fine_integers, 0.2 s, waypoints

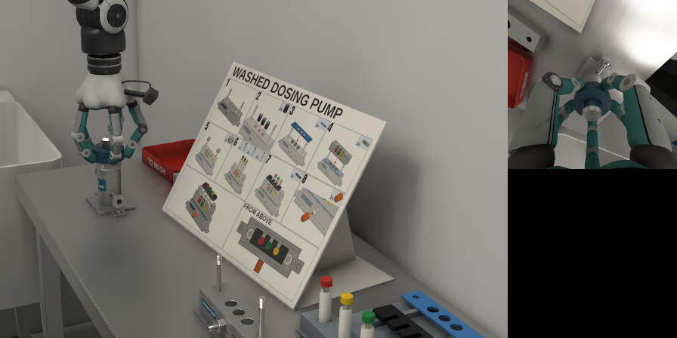R 479 178 107, 0 -1 -100, -95 32 0, 52, tips 0 -34 146, 33 -10 147, 20 27 146, -20 28 146, -33 -11 147. Camera 64 -1236 621, 42 84 -35, 90 -44 2
47949,17827,10671,18271,-25482,42,5240,0,-3449,14637,3260,-1029,14658,1998,2748,14619,-2013,2755,14626,-3265,-1055,14692

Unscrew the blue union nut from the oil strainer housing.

47935,17801,10827,23037,-21265,60,3788,0,-2310,14195,1602,-695,14053,1185,1463,14035,-1189,1660,14096,-1508,-476,13945
